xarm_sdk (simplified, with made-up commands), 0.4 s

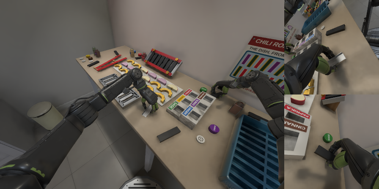R 613 -514 20, -1 0 -100, 95 31 -1, 31, tips 15 24 124, 24 70 125, 6 69 125, -10 40 66, -22 39 59. L 489 -42 19, -1 0 -100, 56 83 -1, 31, tips 15 -24 124, 24 -70 125, 6 -69 125, -10 -40 66, -22 -39 60. Base. Head 0 44. Camera 106 -3 512, 72 0 -70, 0 -100 0
right.set_servo_cartesian([612.7, -513.6, 19.8, -179.3, -0.1, 108.3])
right.set_gripper_position(274)
right.move_thumb(15.0, 23.8, 124.4)
right.move_index(23.6, 70.2, 125.2)
right.move_middle(6.0, 69.2, 125.5)
right.move_ring(-10.3, 40.4, 65.6)
right.move_little(-21.6, 38.6, 59.3)
left.set_servo_cartesian([488.8, -41.9, 18.5, -179.7, -0.2, 146.2])
left.set_gripper_position(271)
left.move_thumb(15.1, -24.0, 124.4)
left.move_index(23.7, -70.3, 125.0)
left.move_middle(6.0, -69.1, 125.4)
left.move_ring(-9.7, -39.8, 65.5)
left.move_little(-21.7, -39.1, 59.6)
base.move(0.0, 0.0, 0.0)
head.move(0.0, 44.0)

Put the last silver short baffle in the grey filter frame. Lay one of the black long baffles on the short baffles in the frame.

right.set_servo_cartesian([613.0, -512.8, 20.1, -179.3, -0.1, 108.4])
right.set_gripper_position(127)
right.move_thumb(15.0, 28.8, 123.7)
right.move_index(23.7, 67.3, 125.4)
right.move_middle(6.0, 64.9, 124.8)
right.move_ring(-10.3, 40.4, 65.4)
right.move_little(-20.9, 38.8, 58.5)
left.set_servo_cartesian([489.0, -41.9, 18.4, -179.7, -0.2, 146.2])
left.set_gripper_position(129)
left.move_thumb(15.1, -29.7, 123.6)
left.move_index(23.7, -67.4, 125.2)
left.move_middle(6.3, -65.2, 124.7)
left.move_ring(-9.8, -39.9, 65.4)
left.move_little(-21.6, -39.1, 59.7)
